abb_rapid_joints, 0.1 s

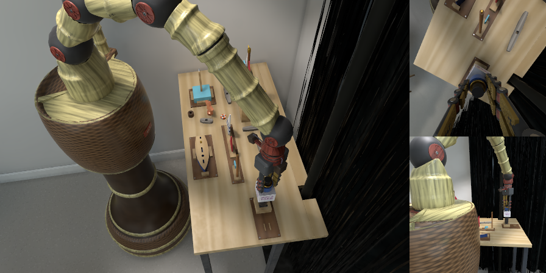R joints 10 40 29 71 0 40 23, 690 -120 187, -1 0 -100, 54 84 -1, 39. Torso joints 416. Camera 710 -625 1098, -24 56 -80, 95 30 -7
MoveAbsJ [10.3,40.5,28.5,71.2,-0.4,39.9,23.1], vmax, fine, tool0;
g_MoveTo 39.3;
Set_torso [415.7];

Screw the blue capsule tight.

MoveAbsJ [10.5,40.9,28.4,70.7,0.5,40.5,50.0], vmax, fine, tool0;
g_MoveTo 31.0;
